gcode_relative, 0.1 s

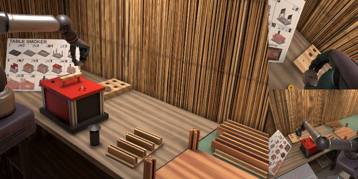R 682 113 215, 0 0 -100, 100 -8 0, 32, tips 15 22 124, 24 70 125, 6 70 125, -10 43 56, -22 42 51. Base. Camera -473 -705 654, 84 37 -39, 41 -91 2

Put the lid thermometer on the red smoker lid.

G91 G1 X-21.8 Y2.9 Z5.6 A0.0 B0.0 C0.0 S18.0
